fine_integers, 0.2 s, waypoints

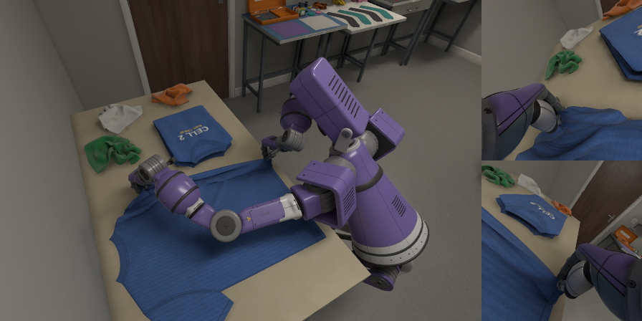R 390 71 862, 6 -2 -100, 94 -35 6, 0, tips 14 44 121, 19 59 125, 5 58 124, -12 54 122. L 641 497 848, -1 1 -100, -99 -13 1, 0, tips 11 -57 117, 23 -56 125, 5 -63 129, -13 -50 122. Base. Camera -39 762 1697, 44 -53 -73, -76 -65 2
39046,7083,86204,25353,17671,503,0,1416,4449,12127,1876,5887,12471,476,5767,12370,-1216,5419,12170,64130,49725,84758,23607,-20702,-200,0,1053,-5697,11708,2275,-5569,12482,452,-6298,12905,-1301,-4976,12186,0,0,0

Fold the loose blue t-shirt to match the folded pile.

39043,7075,86214,25357,17675,502,0,2001,7213,10555,1955,3816,11617,495,4906,11967,-1218,5456,12172,65089,49232,85158,23626,-20722,-201,0,1945,-7552,10524,1947,-3466,11449,513,-4350,11863,-1294,-5039,12173,5,-2,-2
